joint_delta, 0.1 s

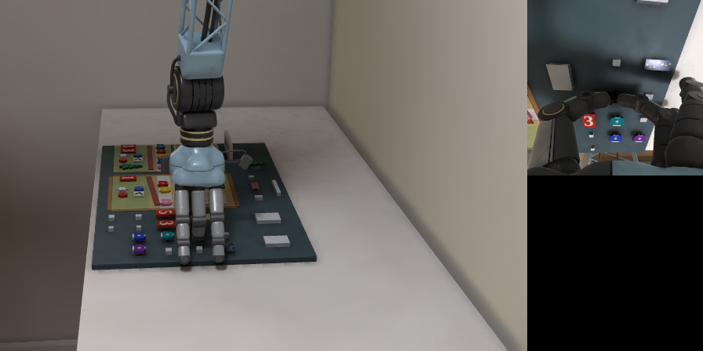R joints 24 80 19 109 67 -22 10, 546 -57 873, -1 -3 -100, -12 -99 3, 10, tips 0 -20 157, 30 111 168, 0 13 159, -30 112 167. Torso joints 901. Camera 249 -1532 1542, 26 90 -34, 96 -27 3

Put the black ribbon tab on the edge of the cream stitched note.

R499496500504503500500499t500501500i500501500m500499500r500505496
